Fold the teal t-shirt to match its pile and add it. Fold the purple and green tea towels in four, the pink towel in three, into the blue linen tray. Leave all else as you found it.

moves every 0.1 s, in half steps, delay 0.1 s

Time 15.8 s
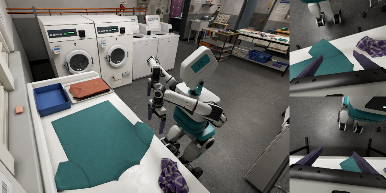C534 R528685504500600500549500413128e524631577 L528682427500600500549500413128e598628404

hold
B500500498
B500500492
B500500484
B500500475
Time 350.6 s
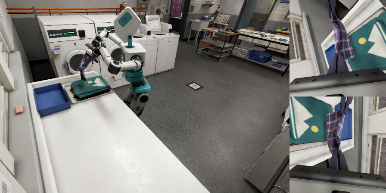C534 R350654622444570455432431477005e390610726 L364654581428570501568569524004e450624517

hold
hold
hold
hold
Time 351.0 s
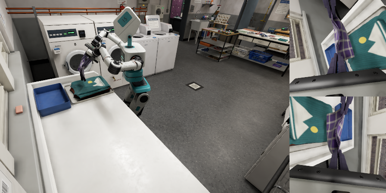C534 R350654620445570455432431476005e389610726 L364654580429570500568569524004e450624517

hold
hold
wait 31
B497500493
B492500480
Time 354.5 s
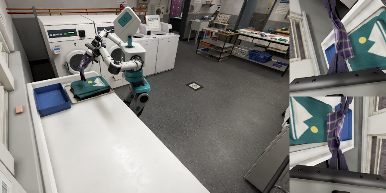C534 R350654620445570455432431476005e389610726 L364654580428570500568569524004e450624517

B486500465
R501498504 L501498504 B481501452
B477501441
R502500502 L500500502 B474502433
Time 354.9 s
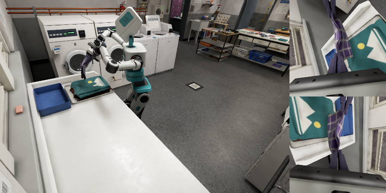C534 R353654635441570461430431483005e402610736 L363654593429570507570569518004e443624522

B473502429
B473502429
B473502432
R500500500 B475501437
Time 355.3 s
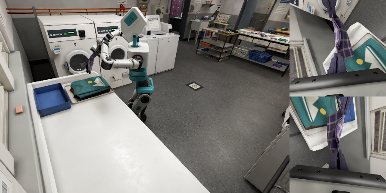C534 R364654662434570472428431496005e436611754 L367654619431570520572569505004e430624537

R500498500500502500500 B479501446
R498500500 B485501458
L498500498 B490501472
R497502495 B495500488
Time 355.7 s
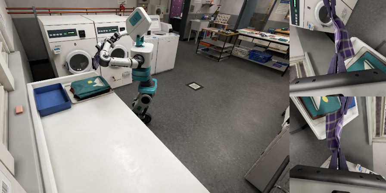C534 R381654687430570485429431510005e464611763 L375654645436570533571569491004e423624549

L499500496 B497500503
R498500498 B495500515
B490500527
R503498496 B484499538
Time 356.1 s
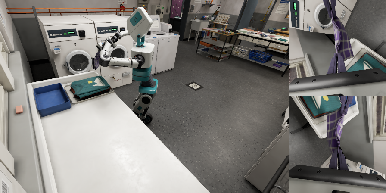C534 R383654688430570486429431511005e466610762 L377654645437570533571569490004e425624548

B479499548
L502498498 B476499557
R500498498500498500500 L503500496 B473498565
B471498571
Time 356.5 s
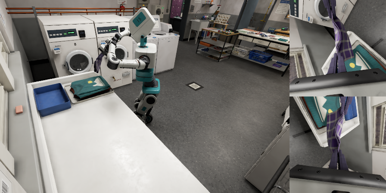C534 R386654670432570478428431502005e458610753 L385654628433570526572569499004e448624536

B469498575
B469498576
B469498576
B469498574
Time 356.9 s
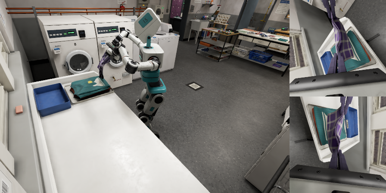C534 R398654637440570461429431484005e448610738 L408654596429570509570569517004e487624524

B471498571
B474498565
B477498557
B480499548
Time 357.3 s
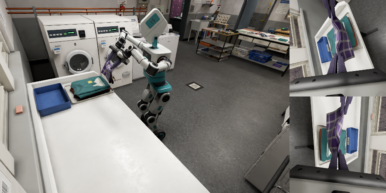C534 R415654612450570449435431469005e442610721 L433654574429570493565569531004e526624520

B484500538
L498500500 B489500527
R498502502 L496500501 B494500515
R495502503 B501500505
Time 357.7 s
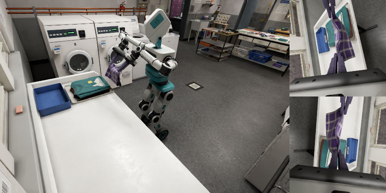C534 R427654600456570444439431461005e440610712 L449654564430570484561569539004e547624522

B510500500
R498502500 B520500499
B531500500
B541500500
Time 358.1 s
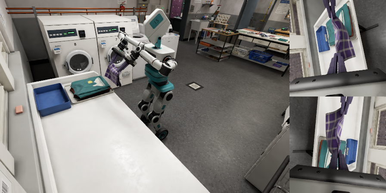C534 R424654598457570443439431461005e437611709 L447654562430570484560570539004e545624520

B549500500
B556500500
B561500500
B565500500
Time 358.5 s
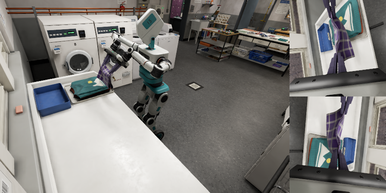C534 R406654587457570443439431461005e419611699 L429654551430570484560569539004e527624509

B566500500
B565500500
B562500500
B558500500
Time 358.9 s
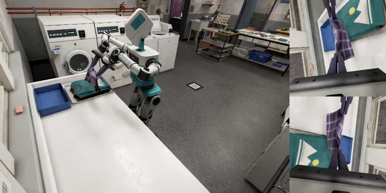C534 R381654572457570443439431461005e395611683 L404654535430570484561569539004e503624494

B553500500
B545500500
B535500500
B525500500
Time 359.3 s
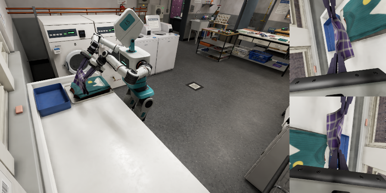C534 R361654559457570443439431461005e375611671 L384654523431570484561569539004e483624482

B514500500
hold
hold
B500500500
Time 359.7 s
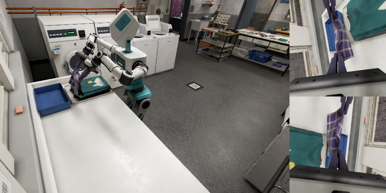C534 R355654555457570443439431461005e369611667 L378654519431570484561569539004e477624478

hold
hold
hold
hold
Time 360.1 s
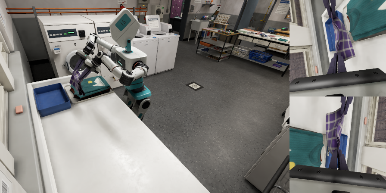C534 R355654555457570443439431461005e369611667 L378654519430570484561569539004e477624478

hold
hold
hold
hold
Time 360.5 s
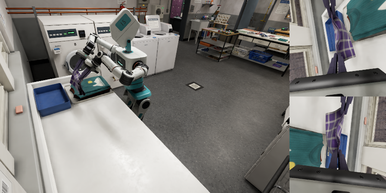C534 R355654555457570443439431461005e369611667 L379654519430570484560569539004e477624478

hold
hold
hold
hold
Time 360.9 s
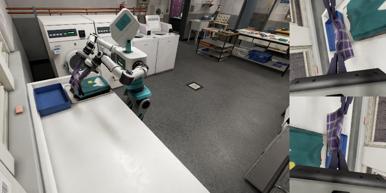C534 R355654555457570443439431461005e369611667 L379654519430570484560569539004e477624478

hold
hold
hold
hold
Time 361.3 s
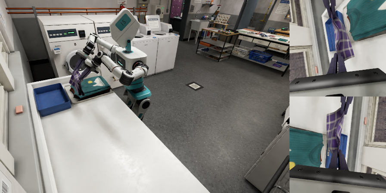C534 R355654555457570443439431461005e369611667 L379654519430570484560569539004e477624478

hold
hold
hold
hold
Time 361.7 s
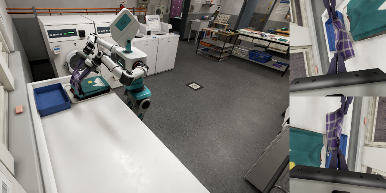C534 R355654555457570443439431461005e369611667 L379654519430570484560569539004e477624478

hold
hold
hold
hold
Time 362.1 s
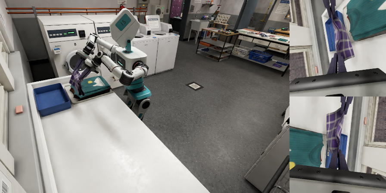C534 R355654555457570443439431461005e369611667 L379654519430570484560569539004e477624478

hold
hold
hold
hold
R477500503 L479500503
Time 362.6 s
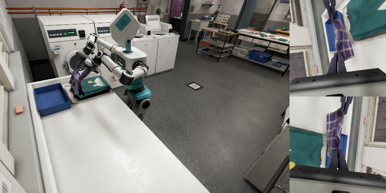C534 R355654555457570443439431461005e369611667 L379654519430570484560569539004e477624478

R453500508500498502500 L454500508500498502500
R424502510498498502500 L428502512497498504500
R408502509497498504500 L411500514
R404502507497498506500 L406500511497498506500
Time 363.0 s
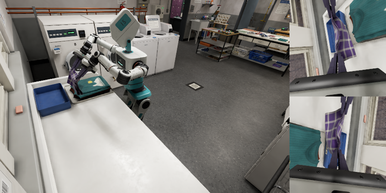C534 R346654556457569442440430461005e368614670 L370654520430569483560570539004e470624481

R404502505497498506500 L408502507497498506500
R407502499497498506500e496512499 L411502502497498506500
R412500496495498505500 L414502496497498506500
R417500490497498506500 L416502492497498508500
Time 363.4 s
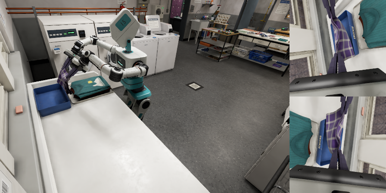C534 R325655557456567440443428461005e367618671 L350655522429567480558572539004e456624490

R417504486497498506500 L419502489497498508500
R420504481497498506500 L422502481497498506500
R425504475497498506500 L426504478497498506500
R429506470495500505500 L429506472497498508500
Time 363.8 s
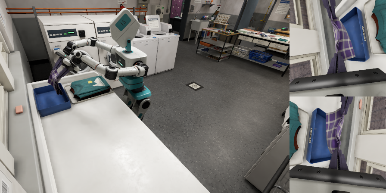C534 R307655554455564438446425462005e365621665 L332655519427565478555575538004e446626499

R432510466495500505500 L432510466497498508500
R434522465495500507500 L433522462495500507500
R437534461495500507500 L435534461495500507500
R439548457495500507500 L437546457495500509500
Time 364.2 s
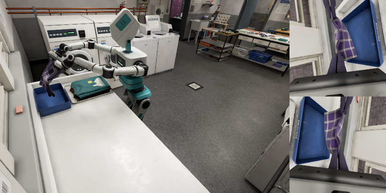C534 R292658547453561436449422464005e363626654 L317658513425561476551578537004e439629508

R444554454495500507500 L442554456495500509500
R455546459497500508500 L453548461495500507500
R470534470497502506500 L468534471
R486516484 L484516484497500504500
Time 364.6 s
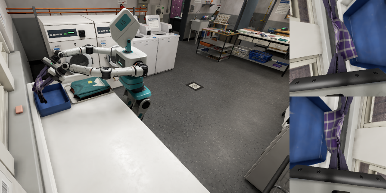C534 R280669539451557434453419466005e363634639 L305669504422557474548581534004e432636517

R497504494500500502500
hold
L500498500
R500500500
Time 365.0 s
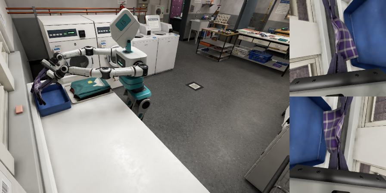C534 R278671536449556434454418467005e363636636 L303671502421555473546582533004e431638521

hold
hold
hold
hold
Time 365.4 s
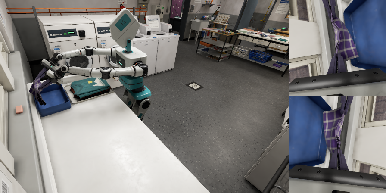C534 R278671536450556434453418467005e363636636 L303671502421555473546582533004e431638521

hold
hold
hold
hold
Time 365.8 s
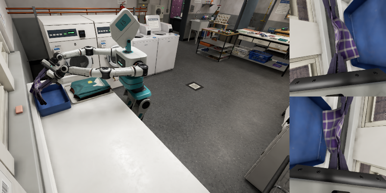C534 R278671536450556434453418467005e363636636 L303671502421555473546582533004e431638521

hold
hold
hold
hold
